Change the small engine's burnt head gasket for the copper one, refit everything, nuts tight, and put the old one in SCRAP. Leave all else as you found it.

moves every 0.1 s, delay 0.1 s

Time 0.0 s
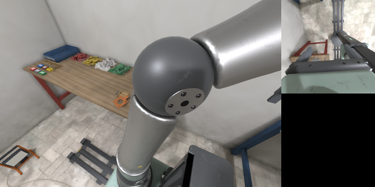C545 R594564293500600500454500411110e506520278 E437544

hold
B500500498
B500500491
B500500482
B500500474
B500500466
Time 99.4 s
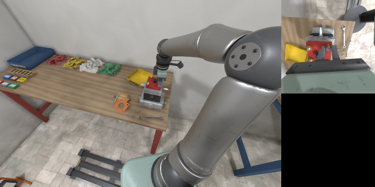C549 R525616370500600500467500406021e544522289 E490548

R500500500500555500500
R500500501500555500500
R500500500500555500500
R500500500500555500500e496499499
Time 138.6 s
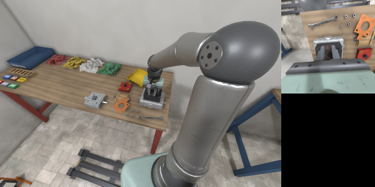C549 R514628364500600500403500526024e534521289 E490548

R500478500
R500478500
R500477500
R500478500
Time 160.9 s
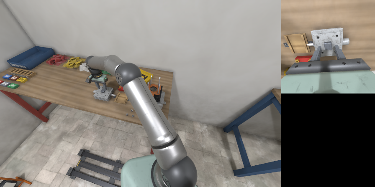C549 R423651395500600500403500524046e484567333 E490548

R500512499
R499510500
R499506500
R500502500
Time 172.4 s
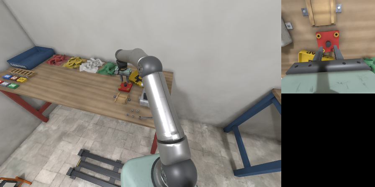C549 R464651416500600501403500526036e505564340 E490548

R500519500
R500516500
R500512500
R500509500
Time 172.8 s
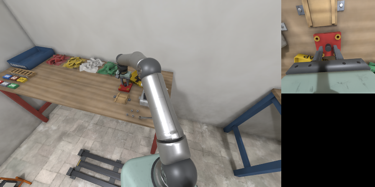C549 R464659416500600501403500526036e505567342 E490548

R500506500
hold
hold
hold
R500500500499500500464
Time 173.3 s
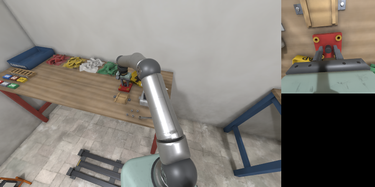C549 R464661416500600501403500526036e504568342 E490548

hold
hold
hold
R500498500
R500494500
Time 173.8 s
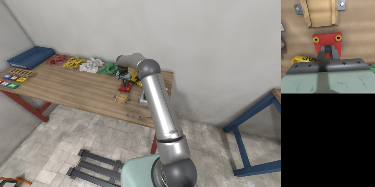C549 R464661416500600500403500526021e504568343 E490548

R500487500
R500478500
R500468501
R500459501
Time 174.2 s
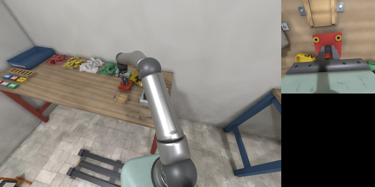C549 R464654416500600500403500526021e505566341 E490548

R500453500
R502449499
R506449495
R514452491
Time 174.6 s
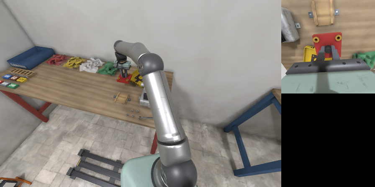C549 R465630415500600500403500526021e506557336 E490548

R522456486
R529462482
R534468478
R538474475500500500500e527468471
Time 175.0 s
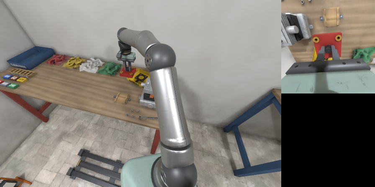C549 R477614407500600500403500526021e515543326 E490548

R539477474
R540477475
R539477474
R540477474
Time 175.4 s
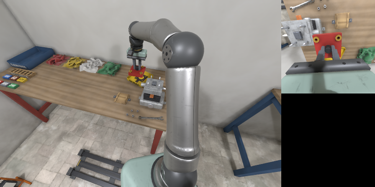C549 R495604396500600500403500526021e525531311 E490548

R540477474
R540477475
R537483476
R532498480
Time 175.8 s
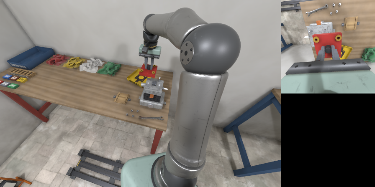C549 R512595384500600500403500526021e530524296 E490548

R523512486
R511520493
R502520498
R500515500
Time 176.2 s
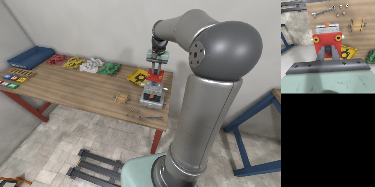C549 R518602380500600500403500526021e531522293 E490548

R500508500
R500502500
hold
R500499500
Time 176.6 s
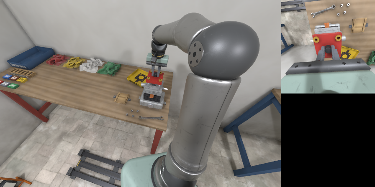C549 R519605380500600500403500526021e531523294 E490548

hold
R499500500
R499501499
R499502499501500500500
R500503500
R500504500
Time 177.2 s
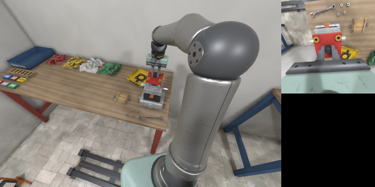C549 R518606380500600501403500526021e531523294 E490548

R500504500
R500504500
R500504500
R500504500
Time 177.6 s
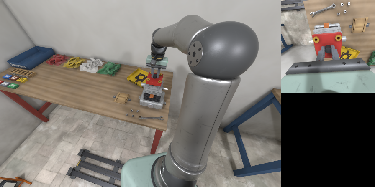C549 R518608380500600501403500526021e531523294 E490548

R500504499
R500505500
R500504500
R500504500
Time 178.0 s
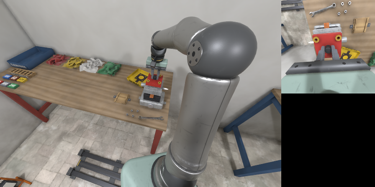C549 R518611380500600501403500526021e531523295 E490548

R500504500
R500504500
R500504500
R500504500
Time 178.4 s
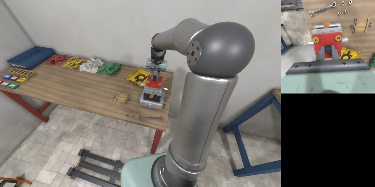C549 R518613380500600501403500526021e531524296 E490548

R500504500
R500504500
R500504500
R500504500
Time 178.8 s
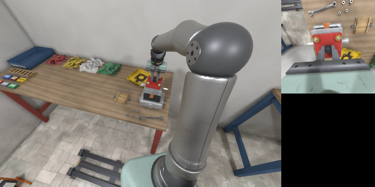C549 R518616380500600501403500526021e531524297 E490548

R500503500
R500502500
hold
R500499500
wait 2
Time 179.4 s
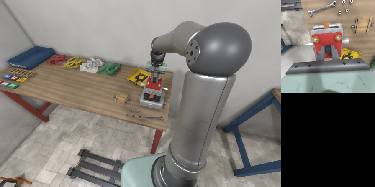C549 R518617381500600501403500526021e531524297 E490548

hold
hold
hold
R500499500500500500515
R500500500
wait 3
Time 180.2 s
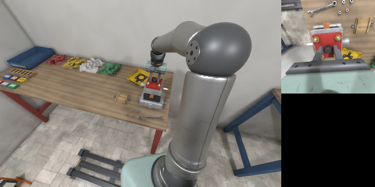C549 R518617381500600501403500526036e531524297 E490548

R500496499
R500489499
R499479500500498500500
R498470499500495500490
R487478491500487500500
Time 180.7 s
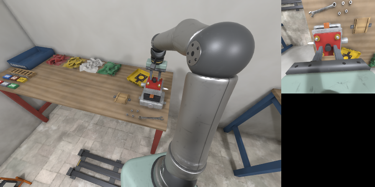C549 R518610380500600501403500524034e531523294 E490548

R470497478499476500500
R457512469499469500500
R453519466500467500500
R452521466500467500500
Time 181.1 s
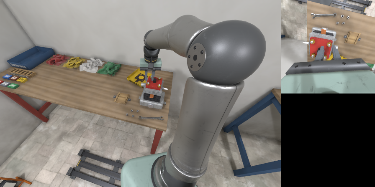C549 R504610370500600500401500486026e527521287 E490548

R451521466500467500500
R453525467500465500500
R457531469500462500500
R465542475499467500500
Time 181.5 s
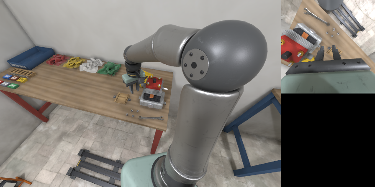C549 R485619357500600501418501443026e524520286 E490548

R475552482499477500500
R485558490500483501500
R494560495500486501500
R499554498500488500500
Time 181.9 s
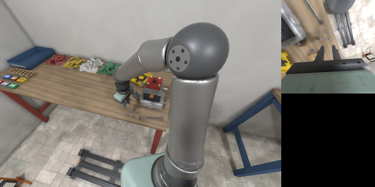C549 R473641348500600500447500415026e520524297 E490548

R500543500500490500500
R500531500500493500500
R501521501e497510516
R500515500
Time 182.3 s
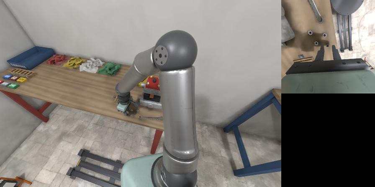C549 R473662348500600499462500408026e516533313 E490548

R500512500
R500508499
hold
hold
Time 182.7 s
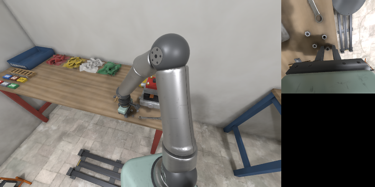C549 R473667348500600499461500408026e514535315 E490548

R500500501500500500474
hold
hold
hold
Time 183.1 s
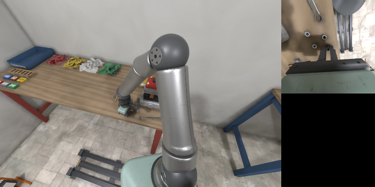C549 R473667348500600499462500408012e514535315 E490548

hold
R500496500
R500490500
R500479500500497500500
R500467500500493500500
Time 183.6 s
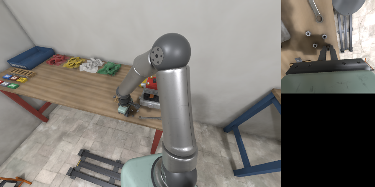C549 R473665348500600500461500408012e515534314 E490548

R500455500500490500500
R500446500500488500500
R502442501500486500500
R505441503500485500500
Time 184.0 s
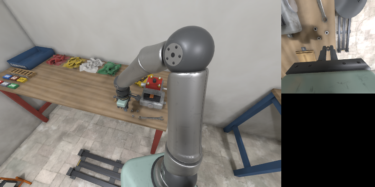C549 R473646348500600500475500403012e522526302 E490548

R513445509499482500500
R523450516499478500500
R533460524500472500500
R540472529500466500500
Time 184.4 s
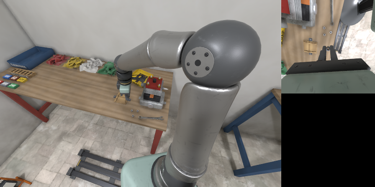C549 R481619353500600500509500400012e527520285 E490548

R546482533500464500500
R548488535500466500500
R549491535500468500500
R549492535501469500500
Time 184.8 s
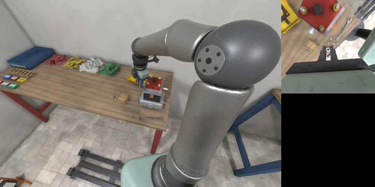C549 R498611366500600500553500415012e532521288 E490548

R548492534501469500500
R547492533501470499500e526511521
R539497528500474499500e524511519
R527504519500480500500
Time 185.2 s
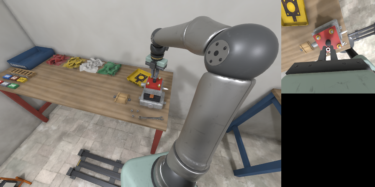C549 R522607383500600500588500453012e544526299 E490548

R513509510501488500500
R505511504501495500500
R500509500
hold
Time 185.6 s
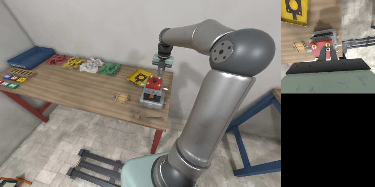C549 R527611387499600500595501467012e547528301 E490548

hold
hold
R500501501
R500502502
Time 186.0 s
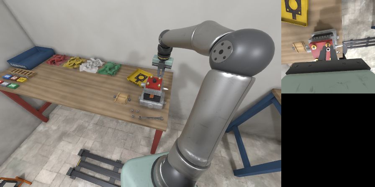C549 R527612386500600500594501467012e547528301 E490548

R501503501
R501504500
R500505500
R500505501
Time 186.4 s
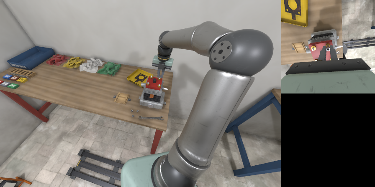C549 R527614387500600500594501467012e547528302 E490548

R500505500
R500504500
R500503500
R500500500
hold
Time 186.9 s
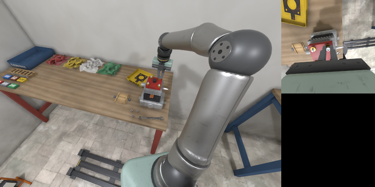C549 R528615387500600501594501467012e547529303 E490548

hold
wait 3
R500500500499516500500
R500501500499533500500
R500501500500544499500
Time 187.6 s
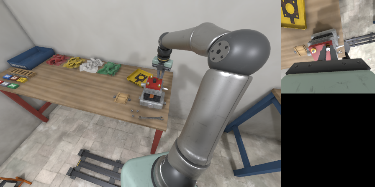C549 R528615387500600500587500451012e547529303 E490548

R500500500500552499500
R500500500500555500500
R500500500500556500500
R500500499500556500500
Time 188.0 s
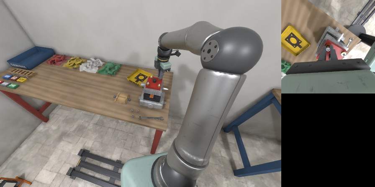C549 R528615387500600500526500404012e542527302 E490548

R500500499500556500500
R500501499500556500500
R500501500500556500500
R499501500499556500500
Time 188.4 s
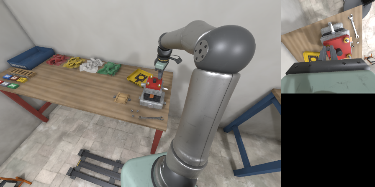C549 R528615387500600500444500417012e537526302 E490548

R499501500499556500500
R499501500500557500500
R499501500500557500500
R499501500500556500500
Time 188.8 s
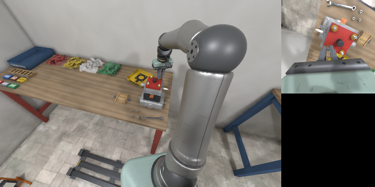C549 R527615387500600500400500490012e533526302 E490548

R499501500500556499500
R499501500500556500500
R500501500500556500500
R500501500500556500500e496500501
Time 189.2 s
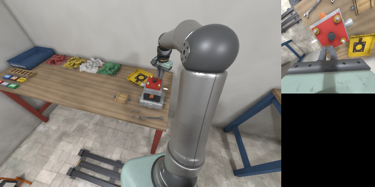C549 R527615387500600500436500577012e529526302 E490548

R500501500500556500500
R500501500500556500500
R500501500500556499500
R500501500500556499500
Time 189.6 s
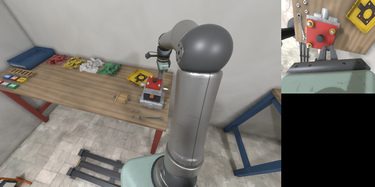C549 R527615387500600500517500599012e526526302 E490548

R500501500500555500500
R500501500500547500500
R500501500500537500510
R500501500500522500509
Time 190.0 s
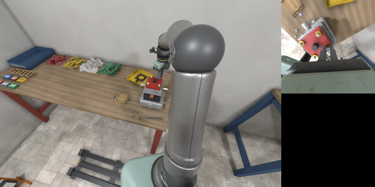C549 R527615387500600500574500568012e524526302 E490548

hold
hold
hold
hold
R500500500500485500500
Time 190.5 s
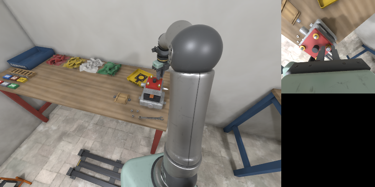C549 R527615387500600500582500558021e523526302 E490548

R500500500500468500500
R500500500500456500500
R500500500500448500500
R500500500500445500500
